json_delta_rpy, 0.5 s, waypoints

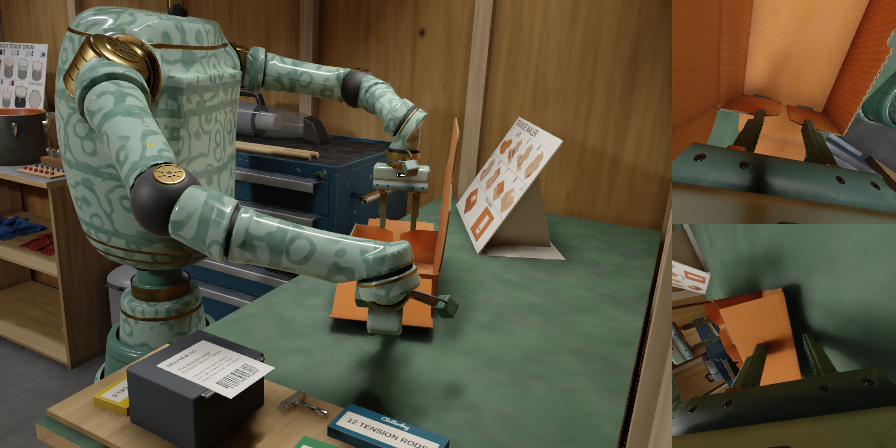R 537 -251 43, -5 77 -64, 5 -64 -77, 52. L 505 83 91, 0 -1 -100, -100 -8 1, 52. Base. Camera 636 -1110 450, -21 93 -29, 97 23 3

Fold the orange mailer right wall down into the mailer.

{"right": {"position": {"x": -2.4, "y": 37.4, "z": 32.1}, "rotation": {"roll": -1.1, "pitch": 0.1, "yaw": 0.4}, "grip": 0.41}, "left": {"position": {"x": -0.2, "y": 1.5, "z": -7.2}, "rotation": {"roll": 0.1, "pitch": 0.5, "yaw": 0.1}, "grip": 0.48}, "base": {"forward": 0.0, "left": 0.1, "turn_left": 0.0}}
